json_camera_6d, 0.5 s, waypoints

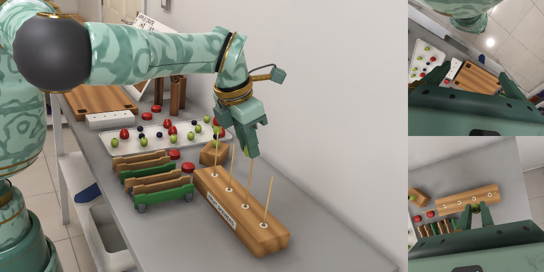R 91 24 772, 27 79 55, 43 42 -80, 20. L -477 -291 1128, -8 90 43, -74 -35 58, 110. Base. Camera 548, 8 -90 -43
{"right": {"position": [0.091, 0.024, 0.772], "rotation": [0.863, -0.453, 0.225, 0.428, 0.415, -0.803], "gripper": 0.020}, "left": {"position": [-0.477, -0.291, 1.128], "rotation": [-0.671, 0.271, -0.690, -0.737, -0.346, 0.580], "gripper": 0.110}, "base": [0.000, 0.000, 0.000]}

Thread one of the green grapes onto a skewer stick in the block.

{"right": {"position": [0.121, 0.055, 0.722], "rotation": [0.843, -0.470, 0.259, 0.467, 0.402, -0.788], "gripper": 0.018}, "left": {"position": [-0.477, -0.291, 1.128], "rotation": [-0.671, 0.271, -0.690, -0.737, -0.347, 0.580], "gripper": 0.110}, "base": [0.000, 0.000, 0.000]}
